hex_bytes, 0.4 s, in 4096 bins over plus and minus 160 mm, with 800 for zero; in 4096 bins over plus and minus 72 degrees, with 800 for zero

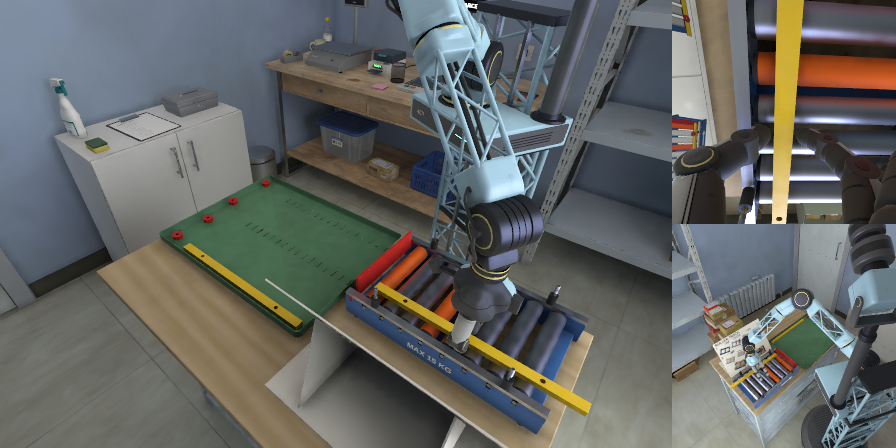R 257 628 476, 2 100 4, 66 -4 75, 30, tips 0 -28 175, 30 125 157, 0 25 178, -30 123 159. Base. Camera 715, 0 60 80, 100 0 0

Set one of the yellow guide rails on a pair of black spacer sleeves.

808804806800800800E388008397FF8008008008007B1800800800800800800800
